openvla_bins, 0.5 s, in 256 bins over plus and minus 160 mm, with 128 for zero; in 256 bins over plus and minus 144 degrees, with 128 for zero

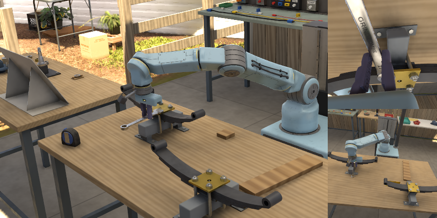R -70 20 1847, 8 93 37, -73 -20 66, 18. Camera 824, -7 -93 -37

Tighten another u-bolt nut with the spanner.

119 123 144 129 145 134 0
